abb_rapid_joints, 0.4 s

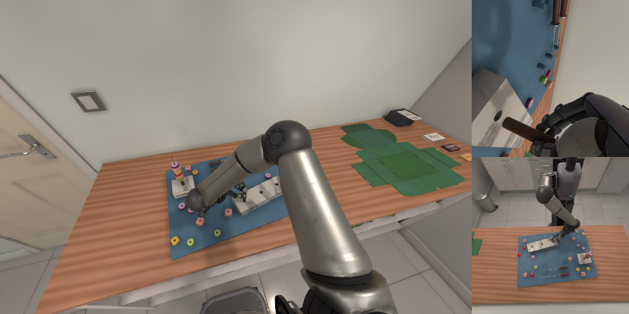R joints 116 5 43 109 78 99 -89, 437 -122 114, -21 -79 -58, 97 -25 0, 9, tips 13 28 104, 20 49 106, 5 49 105, -9 36 47. Torso joints 823. Base. Camera 130 -19 637, 68 -16 -72, -23 -97 0
MoveAbsJ [115.5,5.4,42.9,109.0,77.8,99.1,-89.0], vmax, fine, tool0;
g_MoveTo 8.7;
Set_thumb [12.7,27.7,104.3];
Set_index [20.0,48.8,105.8];
Set_middle [5.0,49.2,104.7];
Set_ring [-9.0,36.0,46.9];
Set_torso [822.5];
Set_base [0.0,0.0,0.0];

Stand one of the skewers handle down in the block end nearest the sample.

MoveAbsJ [115.3,6.5,42.5,109.8,76.6,97.8,-86.9], vmax, fine, tool0;
g_MoveTo 0.0;
Set_thumb [15.0,39.8,100.3];
Set_index [19.0,42.0,103.8];
Set_middle [4.6,44.6,102.4];
Set_ring [-9.0,36.0,46.8];
Set_base [-0.1,0.2,0.0];
